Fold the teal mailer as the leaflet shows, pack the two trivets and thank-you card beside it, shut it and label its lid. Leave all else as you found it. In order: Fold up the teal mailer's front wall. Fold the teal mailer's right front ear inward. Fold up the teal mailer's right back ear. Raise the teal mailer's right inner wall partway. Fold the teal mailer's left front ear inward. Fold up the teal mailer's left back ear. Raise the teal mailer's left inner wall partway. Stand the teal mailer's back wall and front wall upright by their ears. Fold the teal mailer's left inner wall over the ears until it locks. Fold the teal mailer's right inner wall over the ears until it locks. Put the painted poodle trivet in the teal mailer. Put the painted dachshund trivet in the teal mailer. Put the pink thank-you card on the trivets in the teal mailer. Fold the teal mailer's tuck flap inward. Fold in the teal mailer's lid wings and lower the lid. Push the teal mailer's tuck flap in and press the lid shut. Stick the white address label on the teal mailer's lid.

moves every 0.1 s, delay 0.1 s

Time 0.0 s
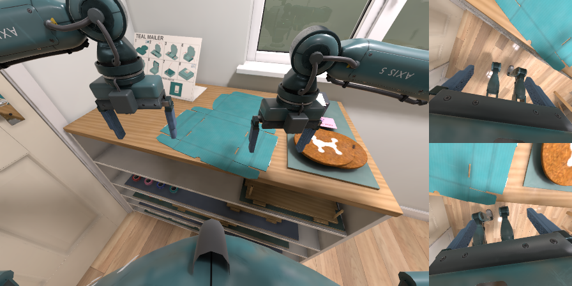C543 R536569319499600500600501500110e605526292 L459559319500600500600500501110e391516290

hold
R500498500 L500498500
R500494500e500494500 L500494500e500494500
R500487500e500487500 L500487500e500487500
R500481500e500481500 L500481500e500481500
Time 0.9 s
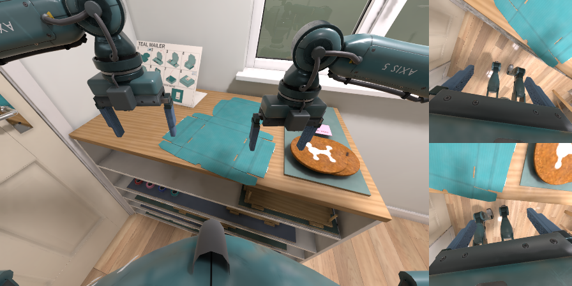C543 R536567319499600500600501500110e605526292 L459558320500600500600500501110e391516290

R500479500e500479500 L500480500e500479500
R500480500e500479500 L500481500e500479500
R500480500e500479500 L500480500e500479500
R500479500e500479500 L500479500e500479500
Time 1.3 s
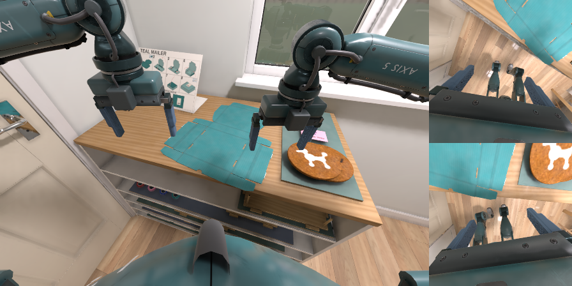C543 R536567319499600500600501500110e605526292 L459558320500600500600500501110e391516290

R500478500e500479500 L500478500e500479500
R500479500e500480500 L500479500e500480500
R500480500e500480500 L500480500e500480500
R500482500e500481500 L500482500e500481500
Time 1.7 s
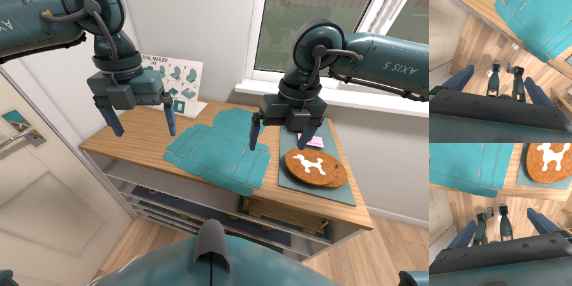C543 R536567319499600500600501500110e605526292 L459557320500600500600500501110e391516290

R500482500e500481500 L500482500e500481500
R500481500e500481500 L500481500e500481500
R500481500e500481500 L500481500e500481500
R500484500e500482500 L500484500e499482500
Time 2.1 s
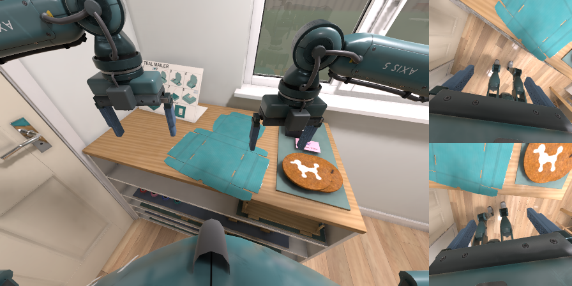C543 R536567319499600500600501500110e605526292 L459558319500600500600500501110e391516290

R500490500e501486500 L500490500e499486501
hold
hold
hold
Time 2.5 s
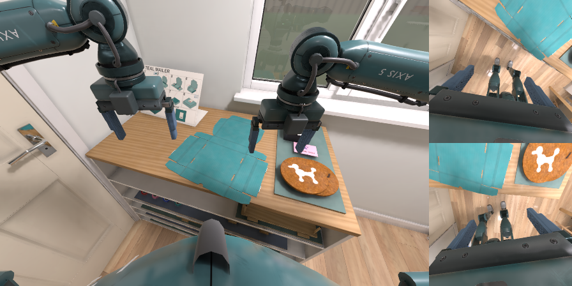C543 R536569319499600500600501500110e605526292 L459560319500600500600500501110e391516290

hold
hold
B500500498
B499503486
B497506469
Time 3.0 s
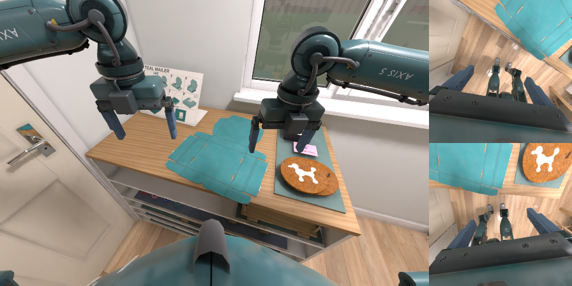C543 R536569319499600500600501500110e605526293 L459560319500600500600500501110e390516290

B495510451
B494512441
B494513440
B495511447
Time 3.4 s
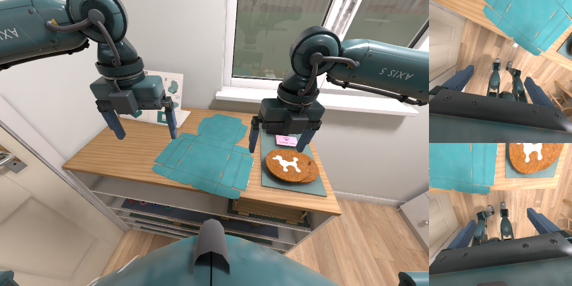C543 R536569319499600500600501500110e604526295 L459560319500600500600500501110e390516288

B497508461
B499504480
hold
hold
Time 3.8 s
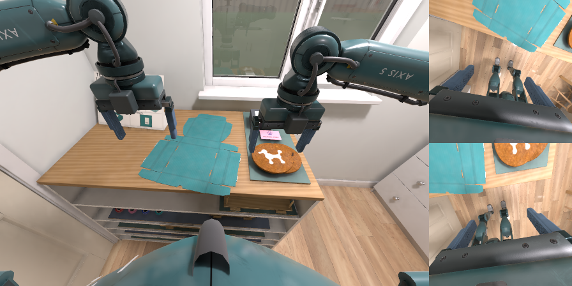C543 R536569319499600500600501500110e605526292 L459560319500600500600500501110e391516290

hold
hold
hold
R499500500
R496502499499502501500
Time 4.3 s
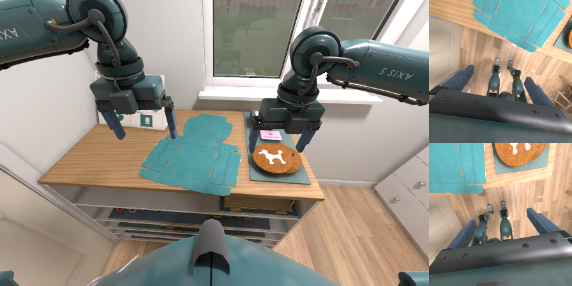C543 R536569319499600500600501500110e605526292 L459560319500600500600500501110e391516290

R491504498498504503500
R486505496497506505500
R481506494496509507500
R475508492494511509500e496502504
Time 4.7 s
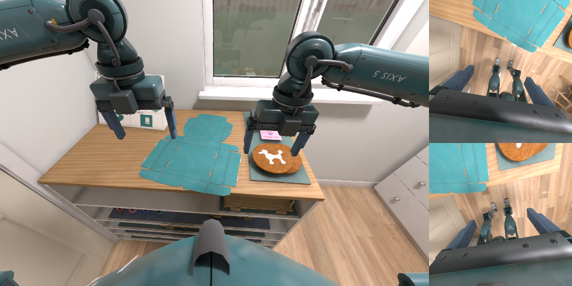C543 R531571318494600497600506493110e604527293 L459560319500600500600500501110e391516290

R471510490492514510500
R466509488490517511500
R462509485488519512500e492511508
R459508484485521513500e490508508
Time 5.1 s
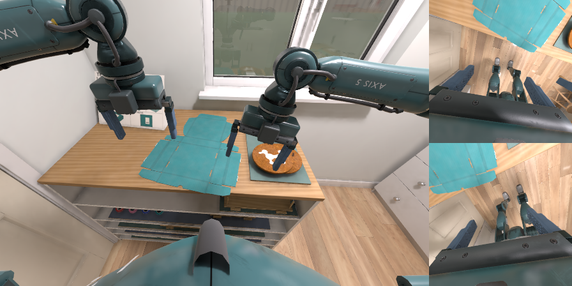C543 R518574314478597488594518471110e602529296 L459560319500600500600500501110e391516290

R455506481482524513500e491511508
R453504481478526513500e488513509
R451501479474528512500e488514509
R451498480471530511500e486515509
